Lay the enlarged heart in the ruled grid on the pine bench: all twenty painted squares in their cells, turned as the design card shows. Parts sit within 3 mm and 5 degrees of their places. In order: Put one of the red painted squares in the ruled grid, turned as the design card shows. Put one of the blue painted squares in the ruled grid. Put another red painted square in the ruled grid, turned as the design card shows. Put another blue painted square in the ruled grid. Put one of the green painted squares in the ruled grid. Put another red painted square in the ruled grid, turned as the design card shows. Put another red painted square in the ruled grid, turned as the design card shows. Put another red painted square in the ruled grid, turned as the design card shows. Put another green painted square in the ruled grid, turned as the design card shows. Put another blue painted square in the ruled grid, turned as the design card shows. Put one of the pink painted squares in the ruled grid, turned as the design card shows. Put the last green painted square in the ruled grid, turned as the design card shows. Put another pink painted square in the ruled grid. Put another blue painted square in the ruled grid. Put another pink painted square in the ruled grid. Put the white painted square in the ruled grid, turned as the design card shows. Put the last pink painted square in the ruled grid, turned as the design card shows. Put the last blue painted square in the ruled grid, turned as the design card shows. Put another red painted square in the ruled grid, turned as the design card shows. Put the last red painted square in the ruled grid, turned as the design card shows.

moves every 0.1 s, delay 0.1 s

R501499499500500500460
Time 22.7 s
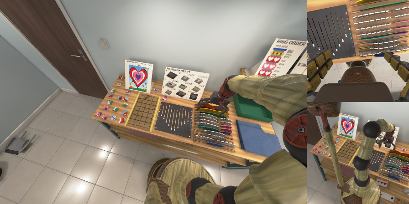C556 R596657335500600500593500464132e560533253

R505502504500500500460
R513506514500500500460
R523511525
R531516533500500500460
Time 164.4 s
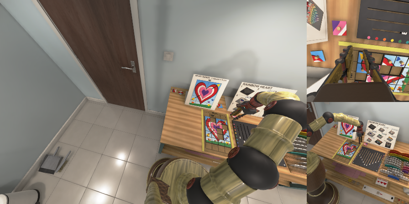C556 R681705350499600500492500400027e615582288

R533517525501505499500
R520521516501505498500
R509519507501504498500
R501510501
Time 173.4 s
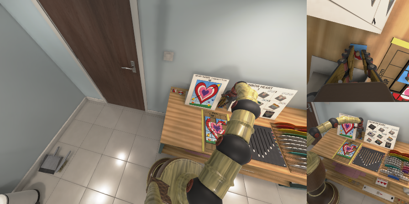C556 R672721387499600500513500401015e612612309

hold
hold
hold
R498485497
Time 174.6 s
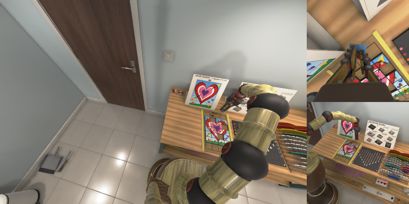C556 R663708367500600501568501426009e606582297

R462504469499457500500
R463506472499464501500
R467508476499473501500
R477512483499486501500
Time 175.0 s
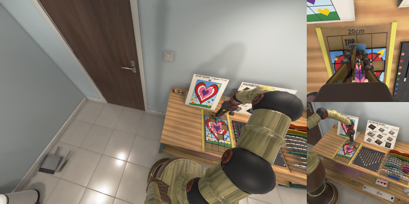C556 R648710354501600501598500479008e599572290

R487514491
R495510496500499500500
hold
hold
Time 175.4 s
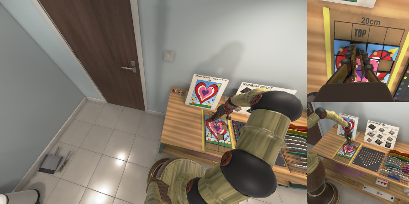C556 R641716349500600500600500492008e597572290

R499497499500501500500
R499498499
hold
hold
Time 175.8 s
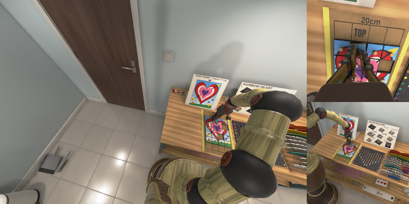C556 R641716349500600500600500492008e597572290

hold
R500498499
hold
hold
R500499500
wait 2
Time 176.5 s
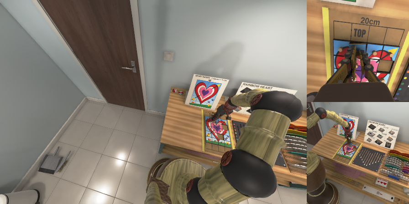C556 R642716349500600500600500492008e597572290

R500498499500506500500
R500499499500511500500
R500501500500509500500
R499503500
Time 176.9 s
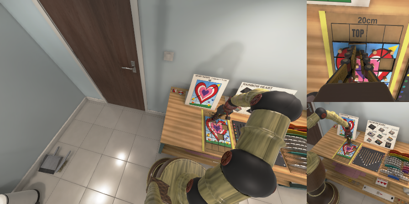C556 R642716349500600500598500482008e597572290

R499505499
R499506498
R499505499
R499503499501500500518
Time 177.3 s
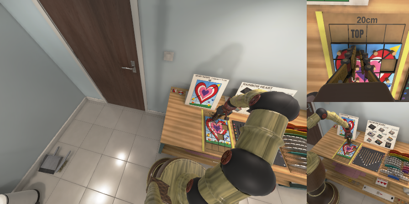C556 R642719349500600500598500481008e598574291

hold
hold
hold
hold
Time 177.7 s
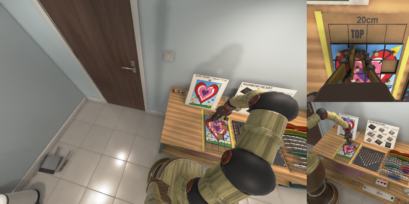C556 R642720349500600500598500480018e598574291

R499498499
hold
hold
R496487502
R489476505
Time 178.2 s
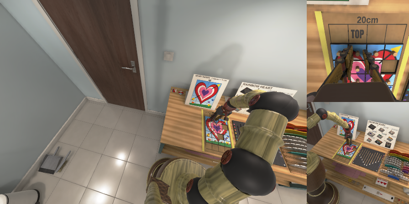C556 R642720349500600501598500481026e598574291

R472476514
R456484522
R447490526500500500500
R445492527501500500500
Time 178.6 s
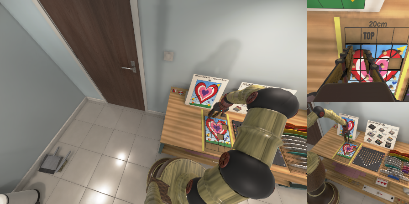C556 R631712355500600501598500481027e590569292

R445494526502500500500
R445494525
R446494525
R447494527502500500500
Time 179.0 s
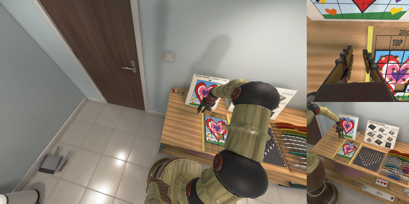C556 R608710366501600502598499481027e578566296

R448496530
R450496533502500501500
R453498536502500501500
R457499539
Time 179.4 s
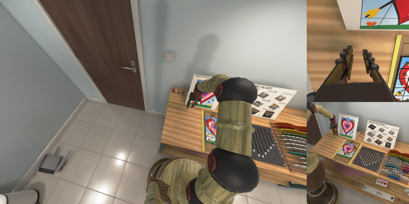C556 R585708380502600504598499480026e566568301

R462500543502500501500
R466501548
R472502552502500500500
R479502555503499500500
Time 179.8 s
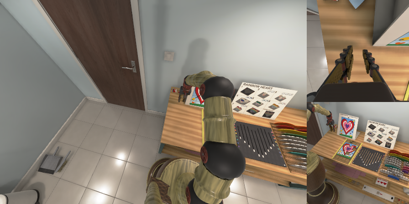C556 R568709399502600505598499480026e558576311

R485502557
R491502557
R496504553503500500500
R500505547
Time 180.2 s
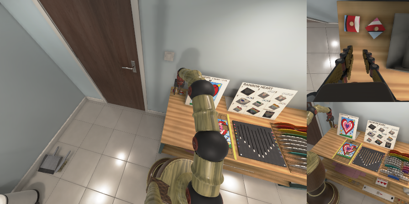C556 R560710423502600507598499481027e554594324

R502507535
R503509523503500500500
R503507510
R502501502
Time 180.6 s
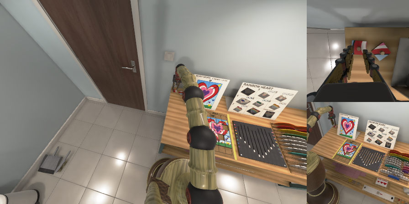C557 R560714439502600508598500481027e554613331

hold
hold
hold
hold
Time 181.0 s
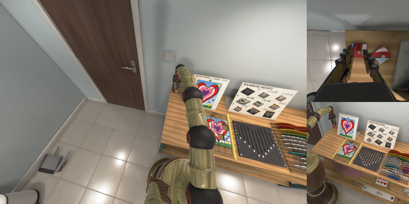C556 R560715441502599510598500481027e554614332

R502498498
R503498496
R502498496
hold
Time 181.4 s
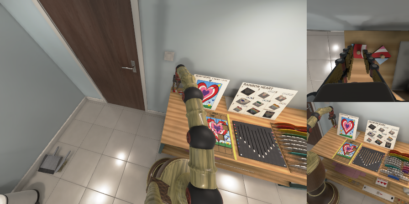C557 R561715440502599510598500481027e554614332

hold
R501505497
R502511496500500500473
R502512496
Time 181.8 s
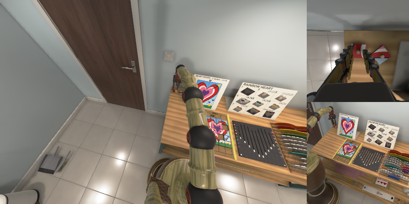C556 R561716440502599510598500481027e554615332

R501507497
hold
hold
hold
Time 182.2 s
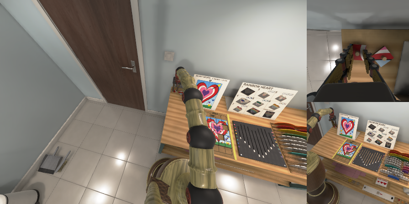C557 R561721439502599510598500481024e554617332

hold
hold
hold
R500485496
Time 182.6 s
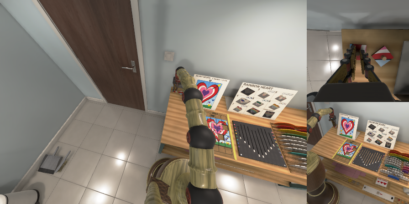C557 R561720440502599510598500481010e554617332

R500473491500501500500
R500467478500507500500
R501473463499513500500
R503476454499519501500
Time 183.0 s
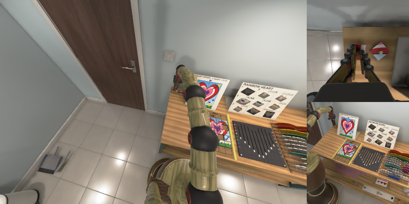C557 R561712435503599510597500477009e554605328

R507479447499528501500
R513483443499534500500
R519486442498537500500
R524488443498537501500
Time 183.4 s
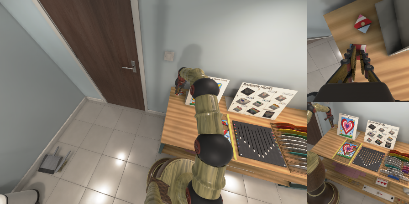C556 R564704414506599510581501442009e554582316

R530491446498537501500
R536494448498537500500
R540496451498537500500
R543499454499537500500
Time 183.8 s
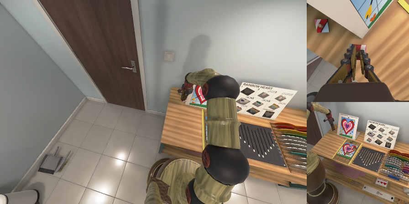C556 R576701392508600505539501408009e559569304

R547501456499538500500
R549503458499538500500
R550505461499537500500
R552506463499537500500
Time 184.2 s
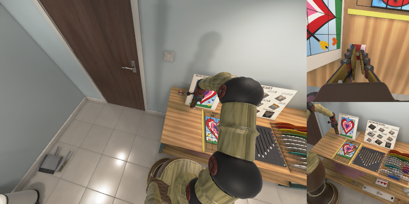C556 R595701373508600499484501401009e568564296

R553507465500537500500
R554508466500537500500
R554507467500537500500
R555506467500537499500
